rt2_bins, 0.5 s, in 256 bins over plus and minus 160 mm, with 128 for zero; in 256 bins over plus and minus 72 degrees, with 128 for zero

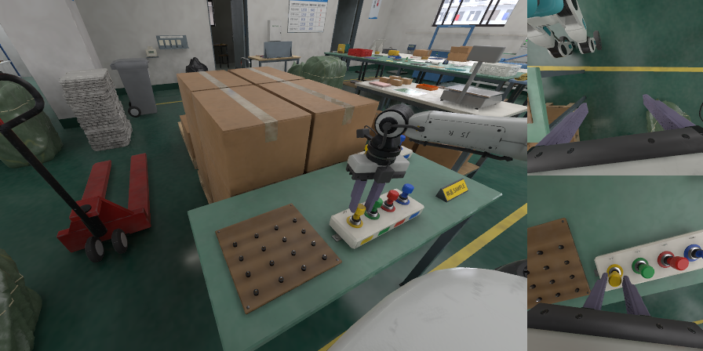R 327 -525 103, 0 0 -100, -53 -85 0, 35. L 417 342 281, 0 0 -100, 0 100 0, 128. Base. Camera 142 -50 527, 66 -46 -59, -58 -82 0

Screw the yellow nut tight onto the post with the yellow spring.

0 128 128 128 128 128 234 186 128 128 128 128 128 128 0 128 128 128
